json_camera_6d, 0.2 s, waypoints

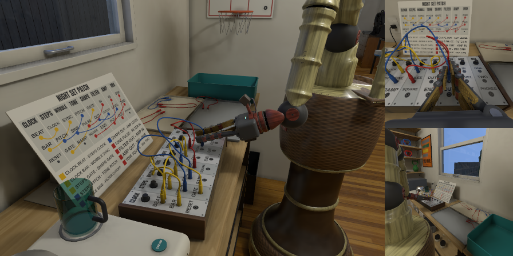R 31 29 825, -90 25 35, 22 -43 87, 7. Base. Camera 1318, 0 -91 -42
{"arm": {"position": [0.031, 0.029, 0.825], "rotation": [-0.367, -0.867, -0.337, 0.218, -0.433, 0.875], "gripper": 0.007}, "base": [0.000, 0.000, 0.000]}

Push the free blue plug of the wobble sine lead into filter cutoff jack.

{"arm": {"position": [0.032, 0.036, 0.829], "rotation": [-0.369, -0.866, -0.338, 0.217, -0.434, 0.874], "gripper": 0.000}, "base": [0.000, 0.000, 0.000]}
